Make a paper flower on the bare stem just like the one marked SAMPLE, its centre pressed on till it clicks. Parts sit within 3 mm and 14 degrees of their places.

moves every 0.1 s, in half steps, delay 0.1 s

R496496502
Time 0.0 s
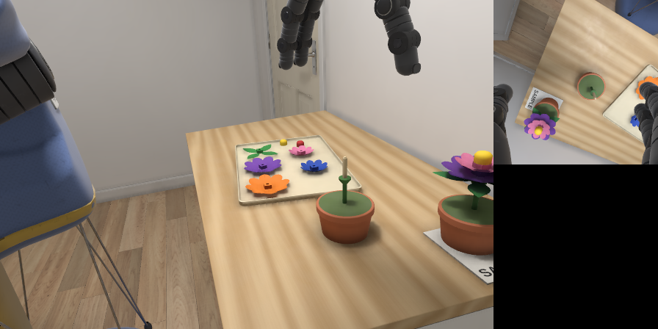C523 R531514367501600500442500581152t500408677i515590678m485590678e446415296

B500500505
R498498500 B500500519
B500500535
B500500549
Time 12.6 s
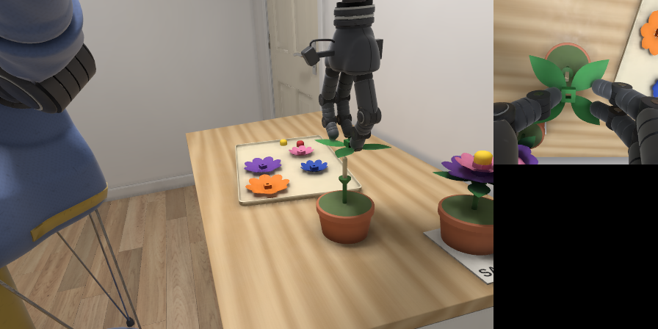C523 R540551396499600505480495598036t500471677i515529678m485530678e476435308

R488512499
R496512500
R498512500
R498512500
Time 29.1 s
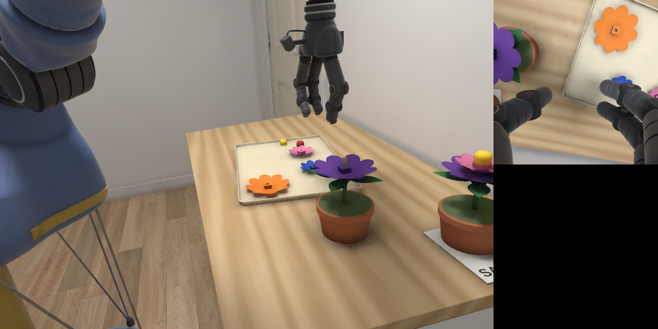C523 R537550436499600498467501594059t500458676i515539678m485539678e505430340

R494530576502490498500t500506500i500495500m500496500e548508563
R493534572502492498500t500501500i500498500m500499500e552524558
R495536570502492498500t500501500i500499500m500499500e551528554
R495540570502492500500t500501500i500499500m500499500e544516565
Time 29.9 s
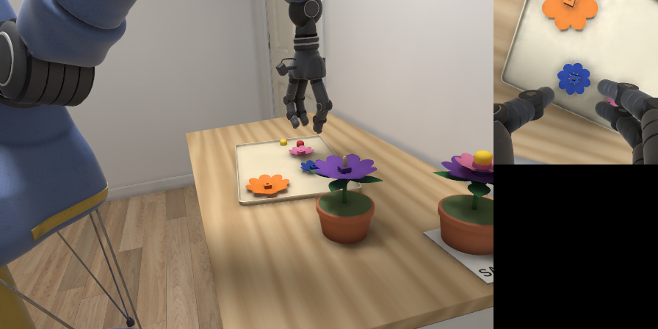C523 R535567470500600499455501589052t500462677i515536678m485537678e523431377

R496548582502492500500
R496548582504490500500
R496544574504492498500
R496534560504494498500
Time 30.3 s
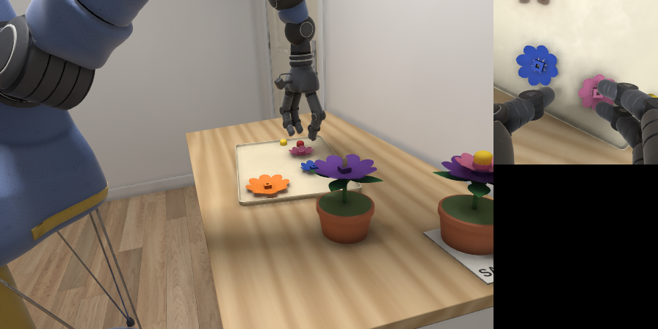C523 R534578488499600499450501586052t500462677i515536678m485537678e528433399

R496520542
R498510522502498498500
hold
hold
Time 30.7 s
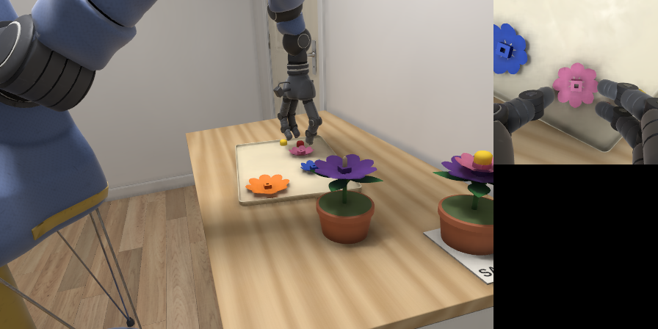C523 R534583496500600499448501585052t500462677i515536678m485537678e529434406

hold
R498498500
hold
R498504500
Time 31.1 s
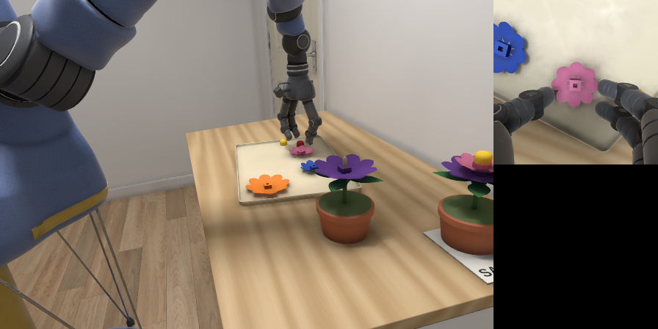C523 R534583496500600500448500585052t500462677i515536678m485537678e529434406

R498514498500502500500
R498522496
R498526498500502500500
R498522500
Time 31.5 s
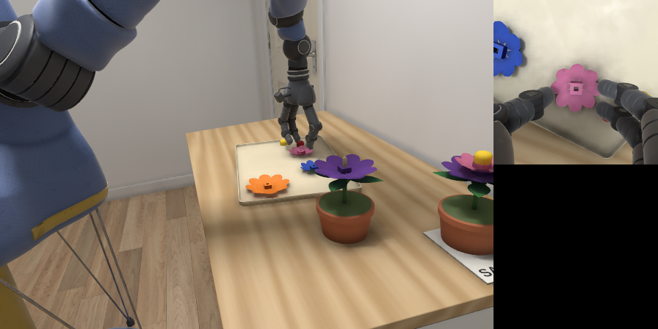C523 R534588495500600500449500586052t500462677i515536678m485537678e531436407

R496516500
R496506500
hold
Rt500503500m500497500
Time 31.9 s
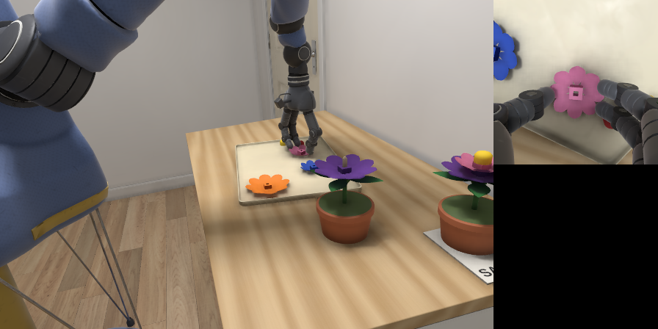C523 R534591495500600500449500586052t500462676i515536678m485537678e531438408

Rt500505500m500495500
hold
Rt500505500m500501500
Rt500501500i500499500m500499500
Rt500504499i500496499m500497499
Rt500507498i500494499m500493499
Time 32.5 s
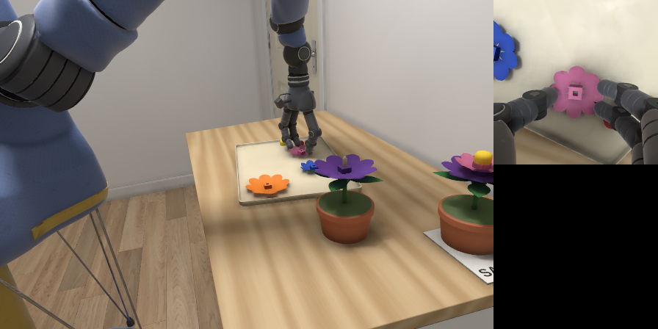C523 R534591495500600500449500586047t500466677i515536678m485535678e531438408

Ri500494499
hold
hold
R498486500
